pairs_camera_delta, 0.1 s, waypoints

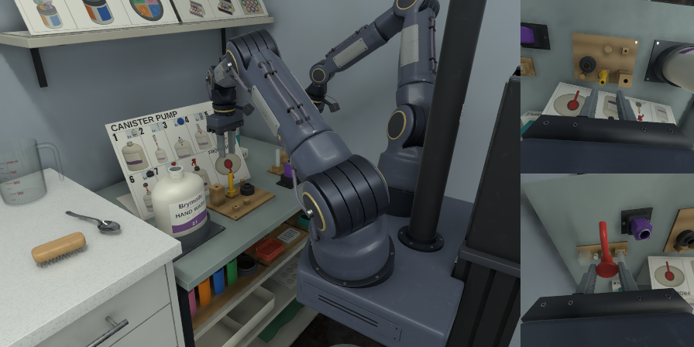R 145 -148 1310, -23 76 60, -65 34 -68, 36. L -101 -67 1140, 2 90 43, -63 34 -70, 31. Base. Camera 599, -2 -90 -43

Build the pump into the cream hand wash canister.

R: position x=-1 y=+0 z=+0 rotation rx=+0.1 ry=+0.5 rz=+0.2 grip=-36 | L: position x=+5 y=+35 z=+28 rotation rx=+0.6 ry=+0.3 rz=+0.0 | base forward=+0 left=-1 turn_left=-0.1
